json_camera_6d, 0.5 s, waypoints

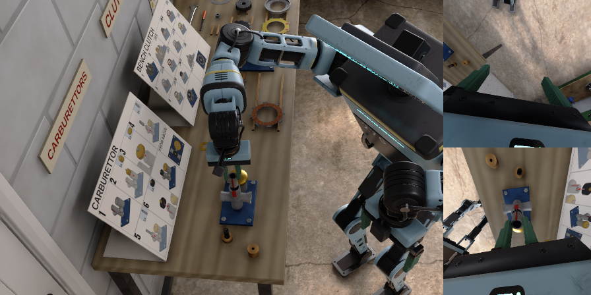R 29 75 1357, 11 62 78, -99 5 11, 23. L 340 200 1020, 11 62 77, 54 62 -57, 110. Base. Camera 1286, -11 -62 -77
{"right": {"position": [0.029, 0.075, 1.357], "rotation": [-0.030, 0.782, -0.623, -0.993, 0.048, 0.107], "gripper": 0.023}, "left": {"position": [0.340, 0.200, 1.020], "rotation": [0.834, -0.482, 0.270, 0.541, 0.616, -0.572], "gripper": 0.110}, "base": [0.000, 0.000, 0.000]}

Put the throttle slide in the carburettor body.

{"right": {"position": [0.031, 0.081, 1.364], "rotation": [-0.026, 0.782, -0.623, -0.993, 0.050, 0.104], "gripper": 0.000}, "left": {"position": [0.340, 0.200, 1.020], "rotation": [0.834, -0.481, 0.270, 0.541, 0.616, -0.572], "gripper": 0.110}, "base": [0.000, 0.000, 0.000]}
